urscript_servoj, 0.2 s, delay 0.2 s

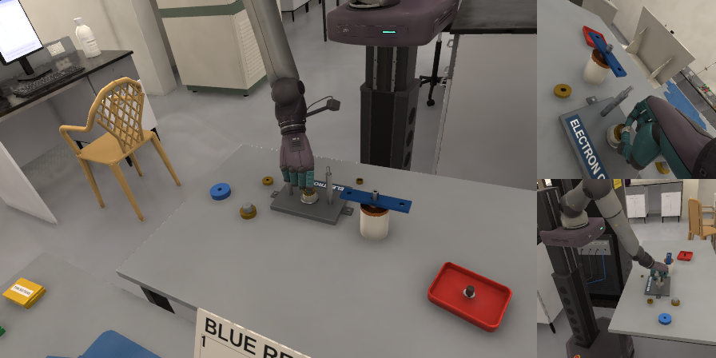R joints 33 72 27 108 -38 -20 -30, 501 42 47, 6 4 -100, 78 63 7, 2, tips 18 34 106, 19 56 108, 7 46 62, -10 43 56, -22 42 50. Torso joints 891. Base. Camera 1027 426 578, -58 -56 -60, -60 79 -15
servoj([0.5805, 1.2633, 0.4659, 1.8883, -0.6578, -0.3519, -0.5195])
rq_move(250)
set_thumb([0.018, 0.034, 0.106])
set_index([0.019, 0.056, 0.108])
set_middle([0.007, 0.046, 0.062])
set_ring([-0.010, 0.043, 0.056])
set_little([-0.022, 0.042, 0.050])
set_torso([0.891])
set_base([0.000, 0.000, 0.0000])

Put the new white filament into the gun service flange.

servoj([0.5823, 1.2296, 0.4740, 1.9073, -0.6493, -0.3360, -0.5113])
rq_move(219)
set_thumb([0.017, 0.024, 0.107])
set_index([0.017, 0.067, 0.108])
set_middle([0.007, 0.045, 0.065])
set_ring([-0.010, 0.042, 0.056])
set_little([-0.021, 0.042, 0.050])
set_base([0.000, 0.000, 0.0003])
